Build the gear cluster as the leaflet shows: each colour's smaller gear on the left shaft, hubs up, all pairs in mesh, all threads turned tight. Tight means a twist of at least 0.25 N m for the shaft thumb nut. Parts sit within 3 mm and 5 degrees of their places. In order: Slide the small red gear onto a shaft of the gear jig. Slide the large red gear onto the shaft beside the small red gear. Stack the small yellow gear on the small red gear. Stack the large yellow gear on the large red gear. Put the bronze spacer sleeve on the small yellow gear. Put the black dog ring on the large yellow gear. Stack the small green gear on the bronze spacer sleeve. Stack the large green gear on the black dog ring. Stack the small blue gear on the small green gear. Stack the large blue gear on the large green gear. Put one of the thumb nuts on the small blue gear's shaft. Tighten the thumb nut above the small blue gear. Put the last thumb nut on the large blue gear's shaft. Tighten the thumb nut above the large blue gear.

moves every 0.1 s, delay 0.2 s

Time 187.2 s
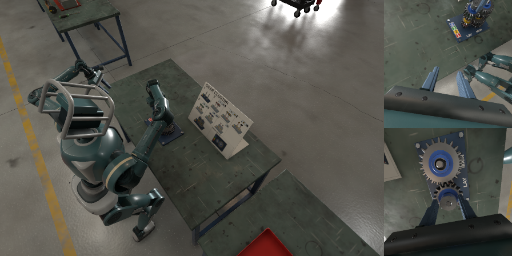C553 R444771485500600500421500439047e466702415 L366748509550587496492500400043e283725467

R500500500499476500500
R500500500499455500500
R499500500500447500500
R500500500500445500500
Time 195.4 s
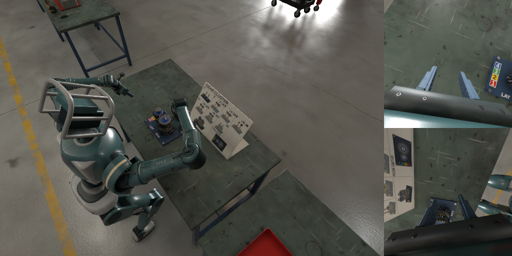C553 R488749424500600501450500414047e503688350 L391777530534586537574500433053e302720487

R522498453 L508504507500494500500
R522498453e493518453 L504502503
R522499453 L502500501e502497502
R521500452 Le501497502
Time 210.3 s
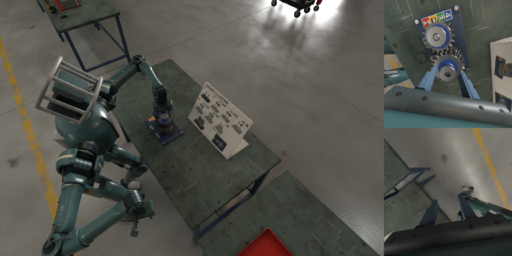C553 R451748312500600500403500474047e387716278 L457768468500600500599500512053e418714533

hold
L500500500500500500460
L500500500500500500460
L500500500500500500460
L500500500500500500460
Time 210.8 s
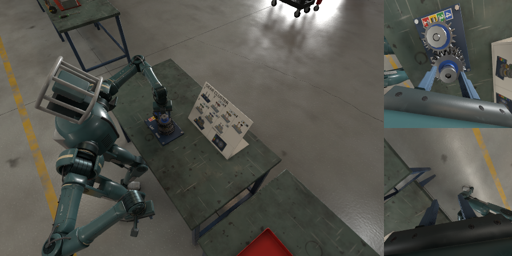C553 R451748312500600500403500474047e387716278 L457769468500600500599500512053e418714533

L499500500500500500463
hold
L499500500500506500500
L500500500500527500500
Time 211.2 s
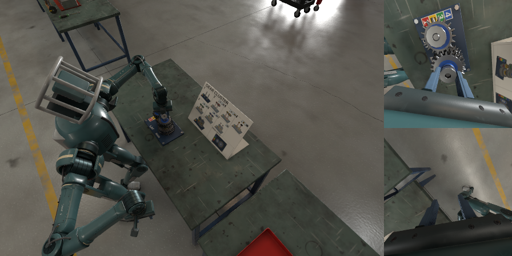C553 R451748312500600500403500474047e387716278 L457769468500600500599500512036e418714533

L500500500499547500500
L500500500499555500500e498499502
L499500500499557500500
L499500500499557501500
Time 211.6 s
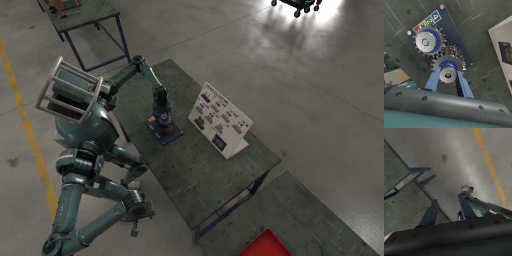C553 R451748312500600500403500474047e387716278 L457769468500600500596500474036e418715533

L499500500499557501500
L499500500499557501500
L499500500499557501500e499499501
L499500500499557501500
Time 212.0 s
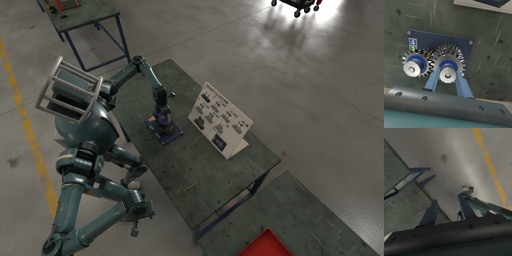C553 R451748312500600500403500474047e387716278 L457769468500600500542500409036e418715533

L499500500499557501500
L499500500499558501500
L499500500499557501500
L499500500500557501500e500500500
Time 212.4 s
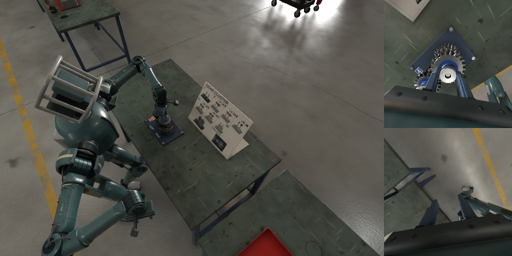C553 R451748312500600500403500474047e387716278 L457769468501600500457501410036e418715533

L499500500500557502500
L499500500500557502500
L499500500500557502500e501498499
L499500500500557502500
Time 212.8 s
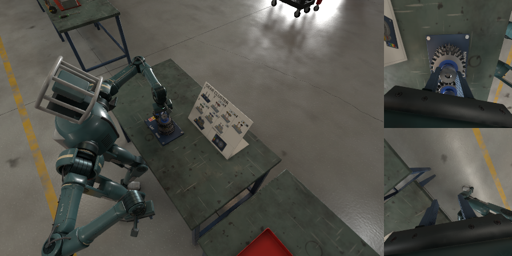C553 R451748312500600500403500474047e387716278 L457769468501600500401501485036e418716533

L499500500500557502500
L499500500500558502500
L499500500500557502500
L499500500500557502500e502498498
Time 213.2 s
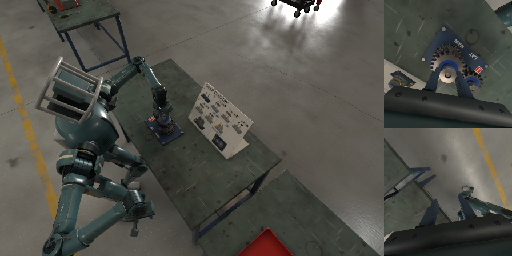C553 R451748312500600500403500474047e387716278 L457769468502600500419501558036e418716533

L499500500500557501500
L499500500500557501500
L499500500501553501500
L499500500500539501500
